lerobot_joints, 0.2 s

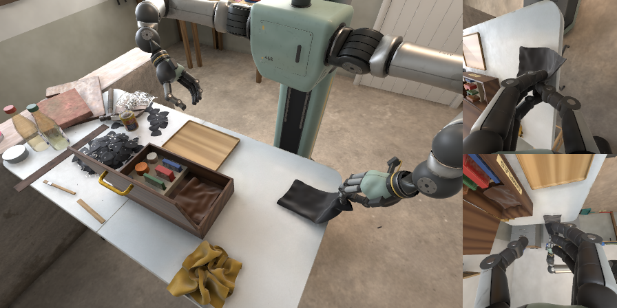R joints 108 72 -94 122 -51 33 -20, 466 -146 242, 8 74 -66, -100 4 -8, 38, tips 0 -29 145, 23 28 147, 0 27 147, -23 28 146. L joints 140 81 -138 102 -84 38 23, 406 405 130, -9 -52 -85, -7 86 -51, 0, tips 0 2 145, 23 3 144, 0 -13 150, -23 2 144. Torso joints 585. Base. Camera 885 418 729, -49 -46 -74, -64 77 -4
{"right_j1.pos": 108.1, "right_j2.pos": 71.5, "right_j3.pos": -93.6, "right_j4.pos": 122.4, "right_j5.pos": -50.7, "right_j6.pos": 33.2, "right_j7.pos": -20.2, "right_grip.pos": 31, "right_thumb_x.pos": 0.0, "right_thumb_y.pos": -28.8, "right_thumb_z.pos": 144.9, "right_index_x.pos": 23.0, "right_index_y.pos": 28.1, "right_index_z.pos": 146.7, "right_middle_x.pos": 0.0, "right_middle_y.pos": 27.3, "right_middle_z.pos": 146.7, "right_ring_x.pos": -23.0, "right_ring_y.pos": 27.9, "right_ring_z.pos": 146.4, "left_j1.pos": 140.2, "left_j2.pos": 80.9, "left_j3.pos": -138.3, "left_j4.pos": 102.0, "left_j5.pos": -84.2, "left_j6.pos": 38.3, "left_j7.pos": 23.0, "left_grip.pos": 0, "left_thumb_x.pos": 0.0, "left_thumb_y.pos": 2.2, "left_thumb_z.pos": 144.5, "left_index_x.pos": 23.0, "left_index_y.pos": 3.0, "left_index_z.pos": 144.1, "left_middle_x.pos": 0.0, "left_middle_y.pos": -12.6, "left_middle_z.pos": 150.3, "left_ring_x.pos": -23.0, "left_ring_y.pos": 2.5, "left_ring_z.pos": 144.0, "t1.pos": 584.7, "forward.pos": 0.0, "left.pos": 0.0, "turn_left.pos": 0.0}

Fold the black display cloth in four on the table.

{"right_j1.pos": 108.2, "right_j2.pos": 71.5, "right_j3.pos": -93.6, "right_j4.pos": 122.4, "right_j5.pos": -50.7, "right_j6.pos": 33.2, "right_j7.pos": -20.2, "right_grip.pos": 31, "right_thumb_x.pos": 0.0, "right_thumb_y.pos": -29.9, "right_thumb_z.pos": 144.5, "right_index_x.pos": 23.0, "right_index_y.pos": 28.2, "right_index_z.pos": 146.6, "right_middle_x.pos": 0.0, "right_middle_y.pos": 28.2, "right_middle_z.pos": 146.5, "right_ring_x.pos": -23.0, "right_ring_y.pos": 27.4, "right_ring_z.pos": 146.4, "left_j1.pos": 149.1, "left_j2.pos": 78.5, "left_j3.pos": -145.0, "left_j4.pos": 106.4, "left_j5.pos": -83.9, "left_j6.pos": 35.5, "left_j7.pos": 28.6, "left_grip.pos": 0, "left_thumb_x.pos": 0.0, "left_thumb_y.pos": -7.6, "left_thumb_z.pos": 138.8, "left_index_x.pos": 23.0, "left_index_y.pos": 3.5, "left_index_z.pos": 143.8, "left_middle_x.pos": 0.0, "left_middle_y.pos": 3.3, "left_middle_z.pos": 144.0, "left_ring_x.pos": -23.0, "left_ring_y.pos": 2.8, "left_ring_z.pos": 143.8, "t1.pos": 584.3, "forward.pos": 0.0, "left.pos": 0.0, "turn_left.pos": 0.0}
